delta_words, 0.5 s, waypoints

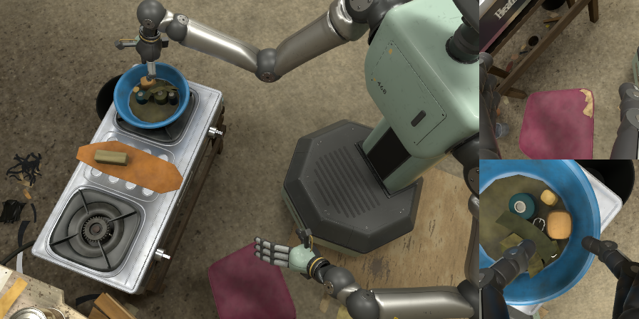R -273 1071 724, -24 97 -7, -33 -1 94, 48, tips 0 -34 145, 23 101 131, 0 32 147, -23 102 129. L 142 1144 193, -52 65 55, 85 38 36, 126, tips 0 76 145, 23 -74 147, 0 -74 147, -23 -74 147. Camera 1703, 2 93 36, 100 -2 0

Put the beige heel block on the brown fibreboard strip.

R left 5 near 6 cw 5 tipright 1t500500500i500502498m500500500r500500500 L tipaway 0
